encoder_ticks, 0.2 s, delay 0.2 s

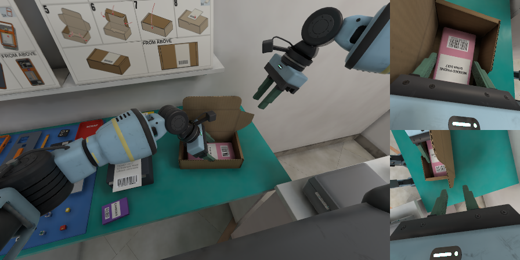R joints 136 60 -107 95 117 -75 -52, 529 -302 196, 5 38 -92, 99 -12 0, 35. L joints 96 5 -84 75 90 -57 -37, 491 -150 26, -10 -59 -80, -99 16 0, 80. Torso joints 402. Base. Head -13 49. Camera 192 -17 504, 64 -15 -75, -22 -97 0
3596,2735,836,3133,3378,1199,1455,35,3137,2103,1089,2900,3067,1402,1629,80,402,0,0,2048,1901,2602

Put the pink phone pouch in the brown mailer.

3596,2735,836,3133,3378,1199,1455,35,3135,2100,1086,2895,3063,1402,1629,95,402,0,0,2048,1901,2602
